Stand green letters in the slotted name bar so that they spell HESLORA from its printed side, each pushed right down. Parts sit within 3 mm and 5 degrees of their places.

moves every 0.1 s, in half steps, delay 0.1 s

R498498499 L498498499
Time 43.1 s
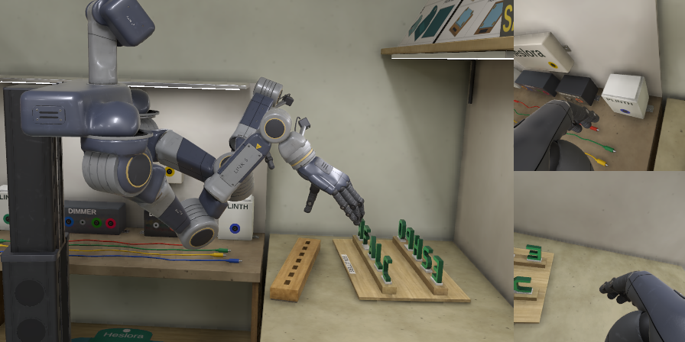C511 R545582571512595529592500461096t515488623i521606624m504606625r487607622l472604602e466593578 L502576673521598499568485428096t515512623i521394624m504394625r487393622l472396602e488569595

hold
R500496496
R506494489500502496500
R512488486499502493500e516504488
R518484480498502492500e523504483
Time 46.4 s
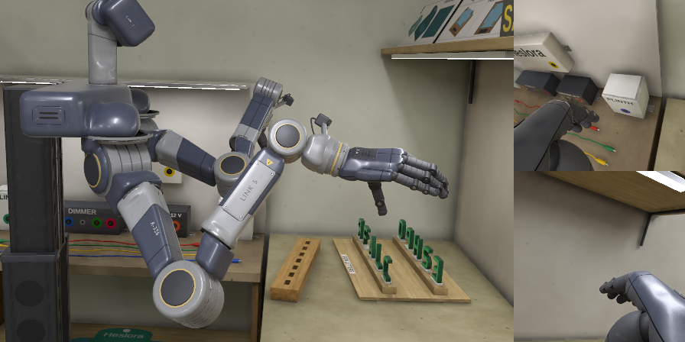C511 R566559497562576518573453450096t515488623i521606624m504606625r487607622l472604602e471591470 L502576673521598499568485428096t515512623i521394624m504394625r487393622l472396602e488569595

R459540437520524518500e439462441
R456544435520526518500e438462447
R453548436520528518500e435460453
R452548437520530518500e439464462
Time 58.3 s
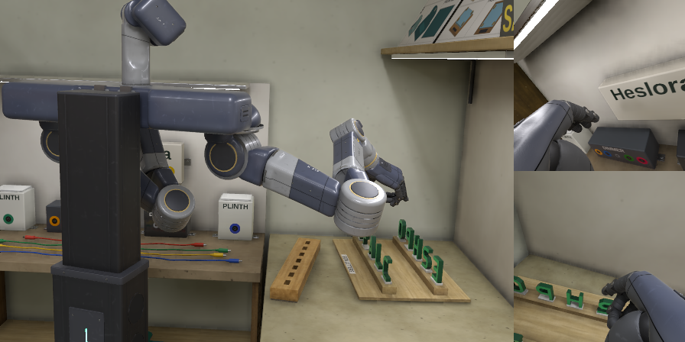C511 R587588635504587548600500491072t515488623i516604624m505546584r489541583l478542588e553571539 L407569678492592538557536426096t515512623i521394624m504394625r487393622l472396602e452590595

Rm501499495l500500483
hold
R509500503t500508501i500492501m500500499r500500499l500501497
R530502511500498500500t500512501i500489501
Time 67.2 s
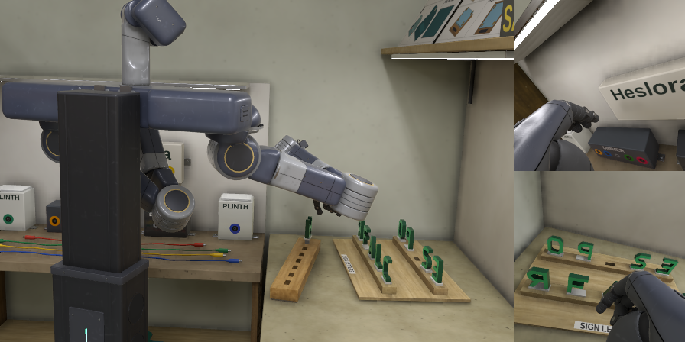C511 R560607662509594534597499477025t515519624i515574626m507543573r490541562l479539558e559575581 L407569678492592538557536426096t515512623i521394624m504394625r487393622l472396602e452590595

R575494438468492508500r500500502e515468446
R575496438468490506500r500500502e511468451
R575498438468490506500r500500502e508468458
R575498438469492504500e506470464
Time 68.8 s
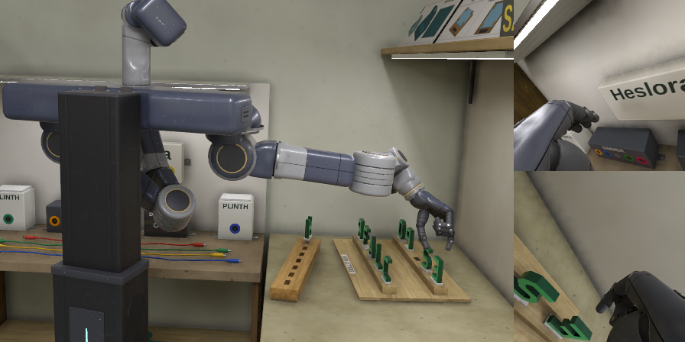C511 R618614612500589455600501501025t515519624i515574626m507543574r490540566l479539560e562558562 L407569678492592538557536426096t515512623i521394624m504394625r487393622l472396602e452589595

hold
hold
R498512495t500504500i500495500
R499526491t500510500i500494500
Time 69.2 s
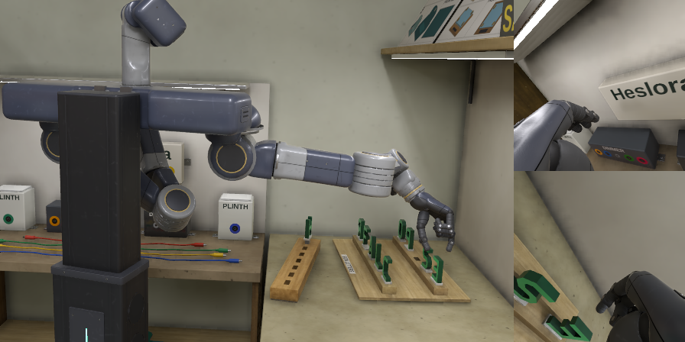C511 R618615612500589454600500501024t515520624i515574626m507543574r490540566l479539560e562559562 L407569678492592538557535426096t515512623i521394624m504394625r487393622l472396602e452589595

R498530489502500501500t500504500i500494500e498512495
R497526490t500503500i500494500e498508495
R498516493t500499500i500498500
Rt500505499i501495498m500500499r500500499l500500499
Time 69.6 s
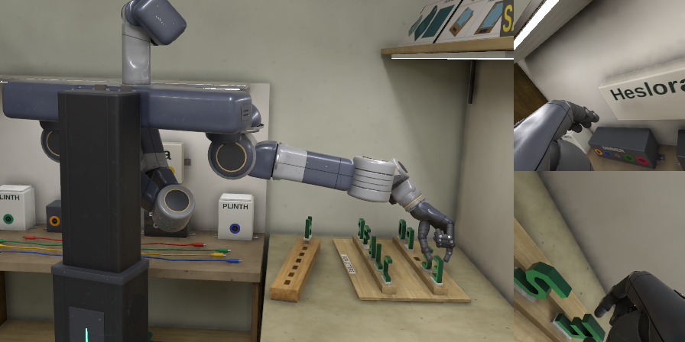C511 R619621610500589455600501501015t515526624i515567626m507543574r490540566l479539560e562561561 L407569678492592538557536426096t515512623i521394624m504394625r487393622l472396602e452590595

Rt500502500i500498500m500500501r500500501l500499500
Ri500497500m499500500r500501500l500499500
Rt500502499i500495499m500500498r500501498l500500498
R496498499t500502500i500497500m500501500r500500501l500501500
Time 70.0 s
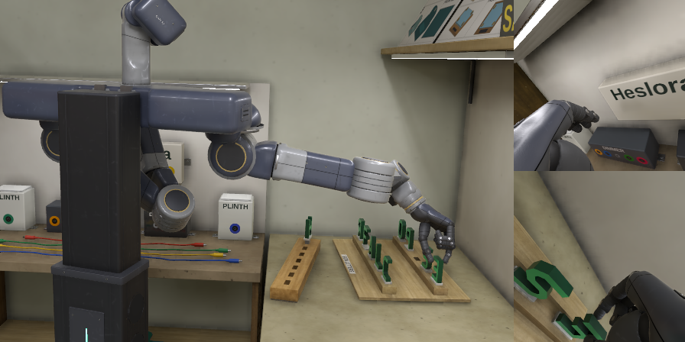C511 R619621610500589455600500501011t515528624i515564625m506543574r490540566l479538559e562562561 L407569678492592538557536426096t515512623i521394624m504394625r487393622l472396602e452590595

Rt500503501i500497501r500499501
Ri500498501m500500502
Rt500504500i501495500
Rt500506500i501494500
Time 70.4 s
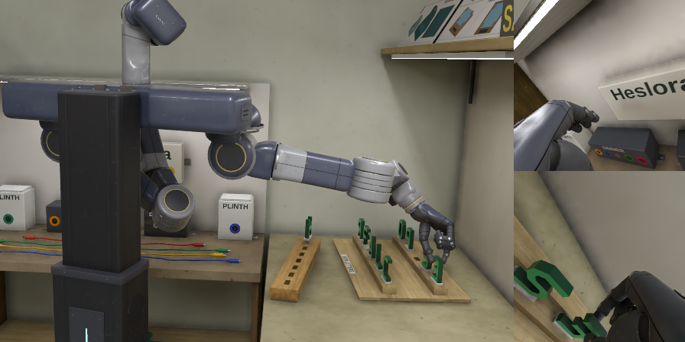C511 R619621610500589455600500501005t515531625i516559626m506543574r490540566l478539559e562562561 L407569678492592538557536426096t515512623i521394624m504394625r487393622l472396602e452590595

Ri501494500
Rt500501499i500498499
Rt501505498i501494497m500500498r500501498l501500499
R498496499i501494497m500500497r500500497l501500497
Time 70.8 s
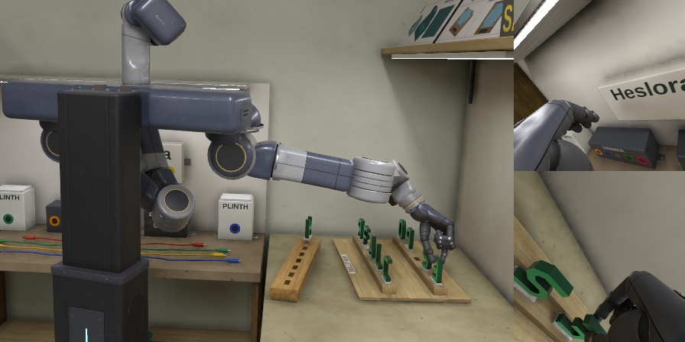C511 R619621610500589455600500501003t515533625i516557626m506543574r490540566l478539559e562562561 L407569678492592538557536426096t515512623i521394624m504394625r487393622l472396602e452590595

R498484499t500507498i501494498m500500497r500500497
R496472499m500500497r500500497l500500498
R496462499m500500497r500500497l500500498
R496458499501496498500m500500497l500500498
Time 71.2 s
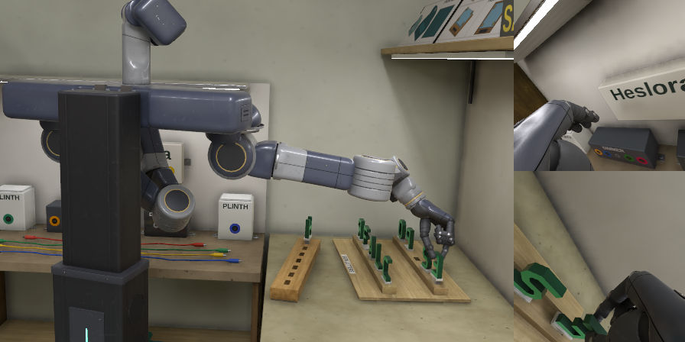C511 R619616610500589455600500501002t515534624i516557625m506544570r490540562l479540556e562560560 L407569678492592538557536426096t515512623i521394624m504394625r487393622l472396602e452590595

R490454503500486500500
R485452505500474500500i501493498m500500497r500501498l500501498
R480454510500466500500e495472466
R474456512500464500500e494472468
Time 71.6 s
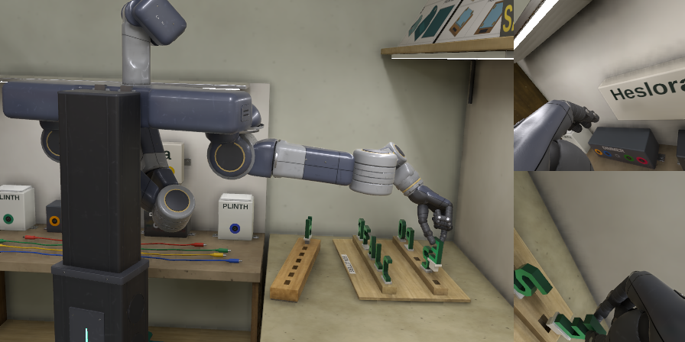C511 R617608611507589456599500515002t515534624i516556626m507544567r490540560l478540554e561556556 L407569678492592538557536426096t515512623i521394624m504394625r487393622l472396602e452590595

R469462516500464500500e492478468
R465466520500464500500
R462472523500464500500
R459478526500462500500
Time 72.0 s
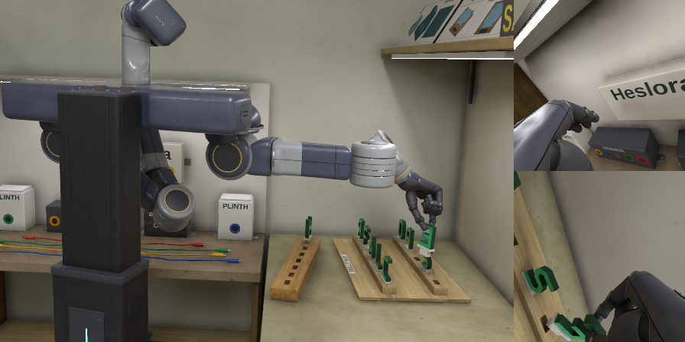C511 R610600616520589459589500545002t515534624i516556626m507544566r490541559l478541553e559551548 L407569678492592538557536426096t515512623i521394624m504394625r487393622l472396602e452589595

R457482525500462500500
R457486525500464500500e492492476
R457488525502464501500
R457492525502464501500
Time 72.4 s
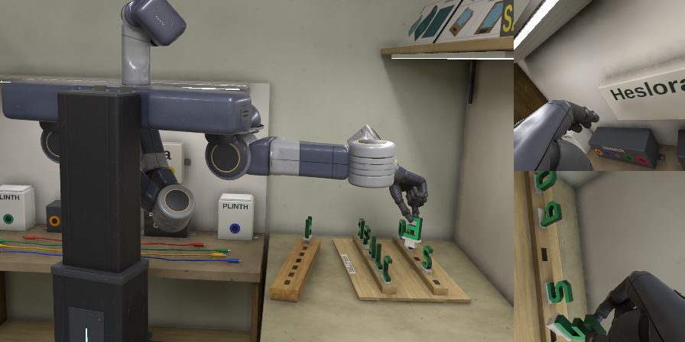C511 R603597622530589466576500565002t515534624i516556626m507544566r490541559l478541553e558550544 L407569678492592538557536426096t515512623i521394624m504394625r487393622l472396602e452590595

R456494527500462500500
R457494525500462500500
R455494524500464500500e494502487
R457494525500464500500e494500487
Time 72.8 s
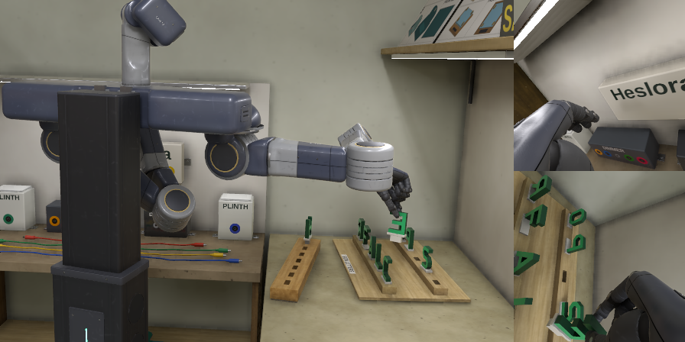C511 R593596629539589477551500586002t515534624i516556626m507544566r490541559l478541553e556550540 L407569678492592538557536426096t515512623i521394624m504394625r487393622l472396602e452589595

R457496525500462500500e494500487
R456496527502462501500t502506499r500501500e495504490
R457496525502464501500e494504494
R457498525500464500500e499506496
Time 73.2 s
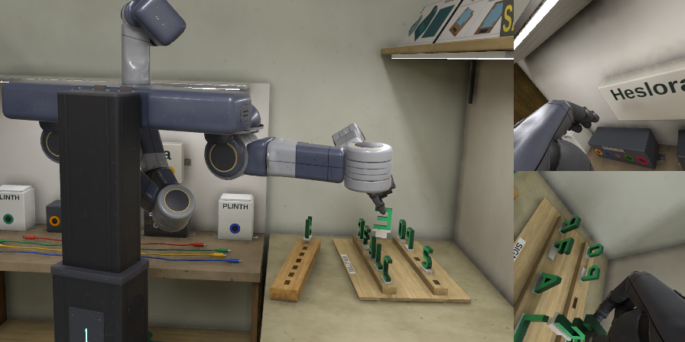C511 R584595635544589489525499597002t516533625i516556626m507544566r490541559l478541553e555551537 L407569678492592538557536426096t515512623i521394624m504394625r487393622l472396602e452589595

R457500525500464500500e501506498
R456500527500462500500e502504501
R459500526500462500500e502502501
R459500526500464500500
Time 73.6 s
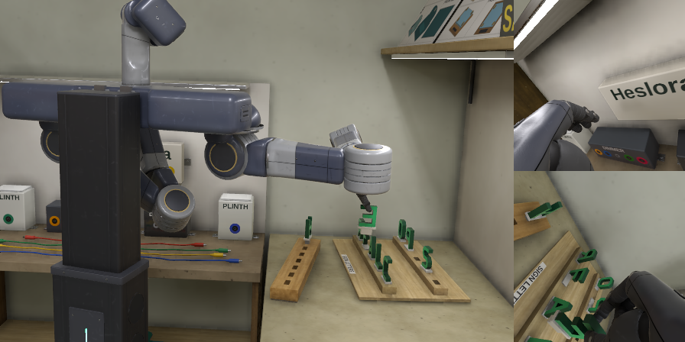C511 R575596642546589502497500600002t516533625i516556626m507544566r490542559l478541553e555551538 L407569678492592538557536426096t515512623i521394624m504394625r487393622l472396602e452590595

R460500524500464500500
R459500526502462501500
R459502526501462503500
R459502526500462500500
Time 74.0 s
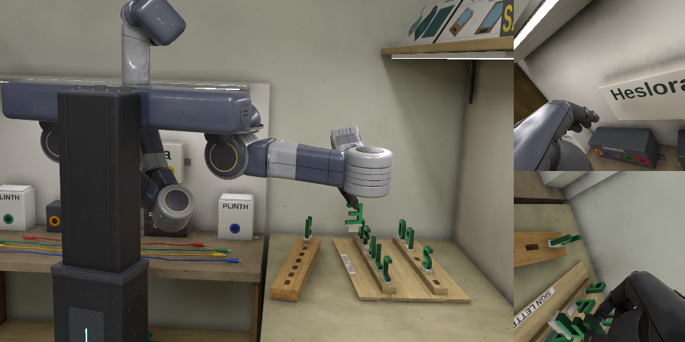C511 R567596648543589515469499595002t516533625i516556626m507544566r490542559l478541553e556554540 L407569678492592538557536426096t515512623i521394624m504394625r487393622l472396602e452590595

R459504526500464500500
R460504524500464500500e508518524
R460504524500462500500e509518529
R459504526500462500500e510518531
